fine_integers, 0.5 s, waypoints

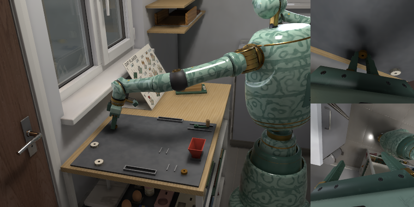R 324 -463 209, 1 0 -100, -86 50 0, 110. L 518 683 32, 18 19 -97, -71 71 1, 22. Base. Camera -637 1408 772, 68 -59 -43, -67 -74 -5
32383,-46305,20862,-15602,27192,4,11000,51832,68334,3213,-11105,26780,1578,2217,0,0,0

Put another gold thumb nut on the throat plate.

32347,-46348,20862,-15599,27185,3,11000,51952,59751,7396,-11127,26780,1495,37,2,-5,-1
